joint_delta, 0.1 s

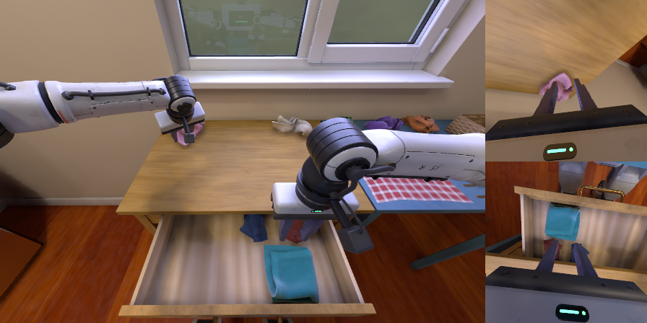R joints 83 38 -81 132 -90 97 -86, 307 -118 891, 0 0 -100, 0 100 0, 40. L joints 99 27 -106 82 63 -78 93, 655 221 916, 50 31 -81, -54 84 -1, 42. Torso joints 314. Base. Head 0 45. Camera 151 0 1285, 71 0 -71, 0 -100 0

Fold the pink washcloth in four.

R500500500500500500500500 L490451484424497501542500 B500500500
